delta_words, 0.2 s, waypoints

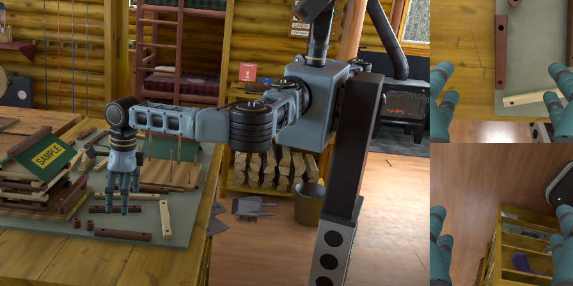R 425 494 1975, 0 100 0, 19 0 -98, 112, tips 19 -66 131, 19 66 131, -19 66 131, -19 -66 131. L -188 505 963, 0 100 0, 6 0 100, 99, tips 19 57 131, 19 -58 131, -19 -58 131, -19 58 131. Base. Camera 629, 3 34 94, 100 -8 0

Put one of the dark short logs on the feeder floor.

R right 0 tipaway 0i500500500 L down 40 tipaway 1 close 19t500489500i500511500m500511500r500489500
